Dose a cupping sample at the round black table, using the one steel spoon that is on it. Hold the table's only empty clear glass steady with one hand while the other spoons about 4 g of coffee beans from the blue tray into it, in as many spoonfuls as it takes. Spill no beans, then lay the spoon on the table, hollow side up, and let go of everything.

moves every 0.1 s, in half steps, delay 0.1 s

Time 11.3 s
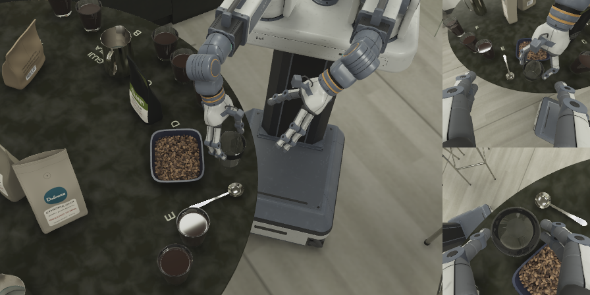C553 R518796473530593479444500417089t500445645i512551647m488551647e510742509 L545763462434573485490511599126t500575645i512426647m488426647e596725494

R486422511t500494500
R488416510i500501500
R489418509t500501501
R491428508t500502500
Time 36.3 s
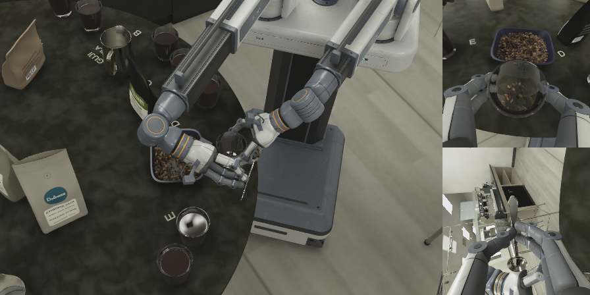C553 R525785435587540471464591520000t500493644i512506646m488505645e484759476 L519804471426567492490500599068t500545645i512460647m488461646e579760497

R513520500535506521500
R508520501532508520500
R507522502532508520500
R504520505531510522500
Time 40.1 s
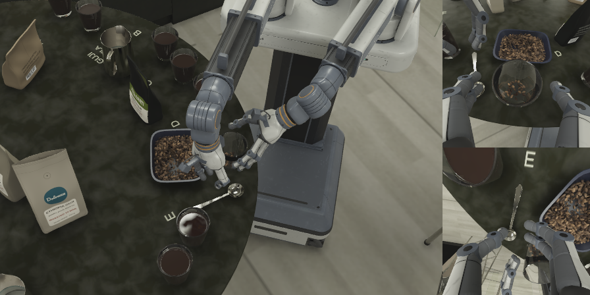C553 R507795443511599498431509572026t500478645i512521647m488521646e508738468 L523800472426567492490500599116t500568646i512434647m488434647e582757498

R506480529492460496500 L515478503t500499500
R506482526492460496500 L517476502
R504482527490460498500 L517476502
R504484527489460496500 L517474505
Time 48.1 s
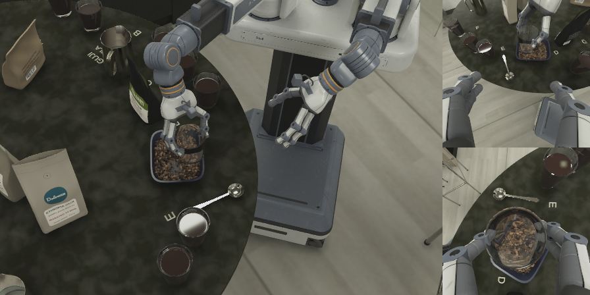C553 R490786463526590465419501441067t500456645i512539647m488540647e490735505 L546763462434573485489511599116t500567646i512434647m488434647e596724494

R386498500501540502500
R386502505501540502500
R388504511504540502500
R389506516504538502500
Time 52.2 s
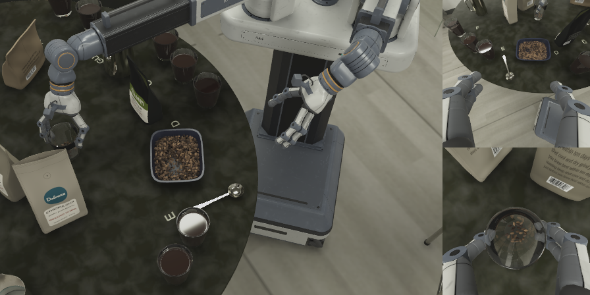C553 R407803476491593463403500524067t500456645i512539647m488540647e433747513 L545762462434573485489511599116t500567646i512434647m488434647e596724494

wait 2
Rt500507500i500493499m500492499
R501498504t500501500i500500501m500500501
R502492506t500499500i500502500m500502500
R504484507t500498500i500503500m500503500
R503474510t500496500i500503500m500503500
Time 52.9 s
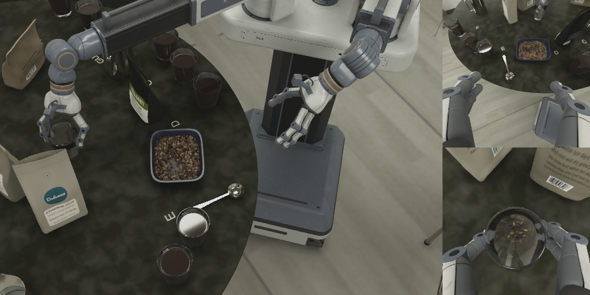C553 R407803476491593463403500524071t500454645i512541647m488542647e434747514 L545763462434573485489511599116t500567646i512434647m488434647e596724494

R504462512t500492500i500510500m500509500
R505450516t500483500i500520499m500516500
R505438516t500476498i500523499m500521499
R505426519t500489500i500516499
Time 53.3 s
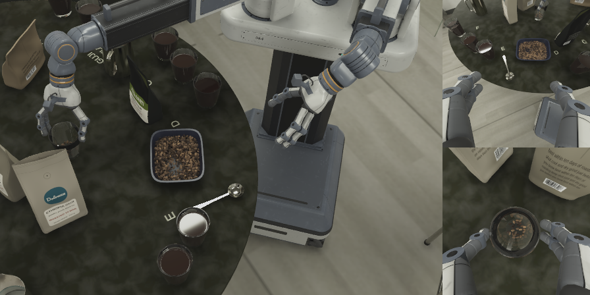C553 R408797478491593463403500524089t500445645i512551647m488551647e434742516 L545762462434573485489511599116t500567646i512434647m488434647e596724494

R505420519t500496500i500507500
R505416519m500503500
R505416516
R504428512
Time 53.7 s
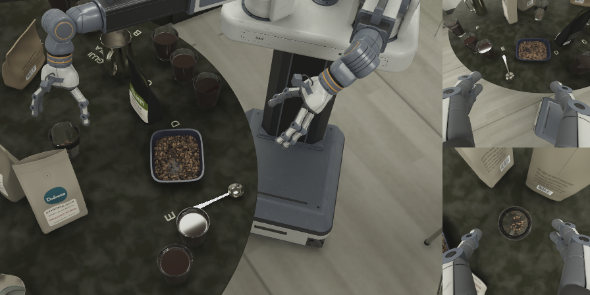C553 R408782482491593463403500524116t500433645i512567647m488566646e435730519 L545762462434573485489511599116t500567646i512434647m488434647e596724494

R503444510
R502468506
R503484503
hold
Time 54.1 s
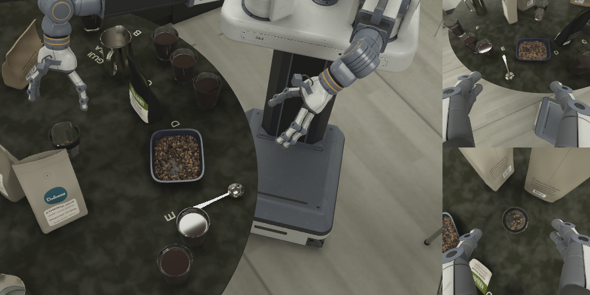C553 R409771484491593463403500524117t500432645i512566647m488566647e435720520 L545762462434573485489511599116t500567646i512434647m488434647e596724494

hold
hold
hold
R501498502
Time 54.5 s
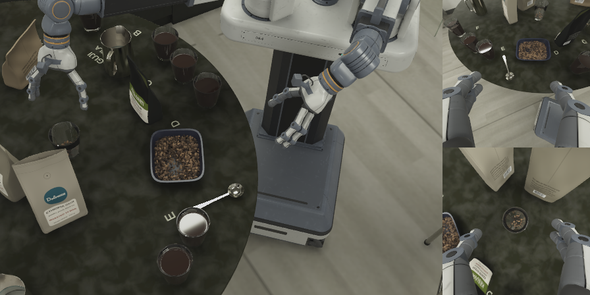C553 R409771484491593463403500524117t500432645i512566647m488566647e435720520 L545762462434573485489511599116t500567646i512434647m488434647e596724494

hold
R501498502
hold
R501498502
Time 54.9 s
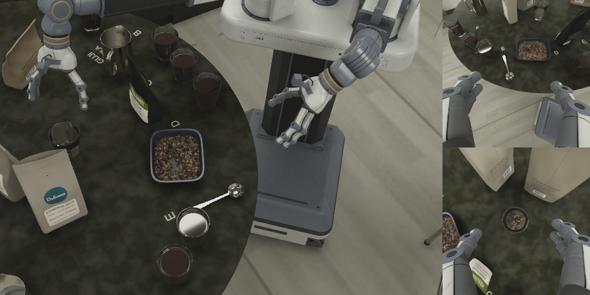C553 R409771484491593463403500524117t500432645i512566647m488566647e435720520 L545762462434573485489511599116t500567646i512434647m488434647e596724494

hold
hold
hold
hold
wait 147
done
